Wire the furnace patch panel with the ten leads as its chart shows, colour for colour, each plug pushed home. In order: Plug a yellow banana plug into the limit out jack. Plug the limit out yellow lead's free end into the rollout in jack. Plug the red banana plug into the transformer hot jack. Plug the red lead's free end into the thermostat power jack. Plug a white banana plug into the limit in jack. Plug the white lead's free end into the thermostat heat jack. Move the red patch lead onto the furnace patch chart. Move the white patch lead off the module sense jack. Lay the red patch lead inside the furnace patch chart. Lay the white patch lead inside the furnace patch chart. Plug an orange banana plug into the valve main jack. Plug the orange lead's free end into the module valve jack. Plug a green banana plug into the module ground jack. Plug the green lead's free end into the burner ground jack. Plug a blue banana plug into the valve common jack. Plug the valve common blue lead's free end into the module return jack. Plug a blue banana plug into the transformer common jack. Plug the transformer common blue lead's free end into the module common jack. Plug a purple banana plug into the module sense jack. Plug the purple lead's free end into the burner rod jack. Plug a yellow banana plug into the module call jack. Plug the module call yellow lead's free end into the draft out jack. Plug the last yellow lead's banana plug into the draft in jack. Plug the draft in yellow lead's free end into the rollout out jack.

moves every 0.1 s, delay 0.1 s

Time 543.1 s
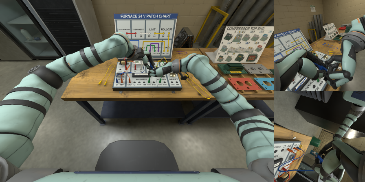C554 R520582346451547573417500444003t516528590i516548592m506538552e606585278 L520577347550582474450503413008t512474604i520454606m505452605e419558309 E500549

Lt501485495
Lt501490497i499505498
Li499505498
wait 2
Rt500504498i501496498
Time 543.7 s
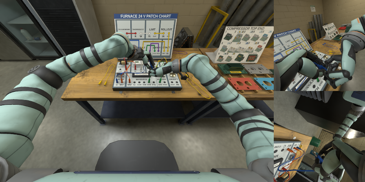C554 R520582346451547573417500444003t516528590i516548592m506538552e606585278 L520577347550582474450503413006t513471604i520454605m506452605e419558309 E500549

Rt500501500i500499500
Rt500499500i500501500
Rt500499500i499502500
Rt500498499i500502499
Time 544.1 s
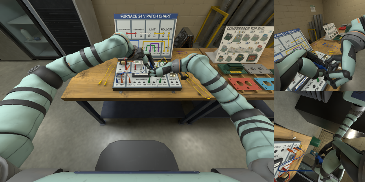C554 R520582346451547573417500444005t516526591i516549593m506538552e606585278 L520577347550582474450503413005t513471604i520454605m506452605e419558309 E500549

Rt500497500i500503500
Rt499491500i499510499m500499504
Rt498490501m500500505
Rt498495500m500500506
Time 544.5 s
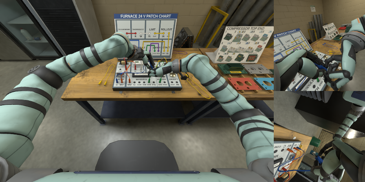C554 R520582346451547573417500444013t515520590i515556592m506537554e606585278 L520577347550582474450503413005t513471604i520454605m506452605e419558309 E500549

Rt499500500m500500505
R501497497m500500504
R504495493t500502500m500499503
R509491487
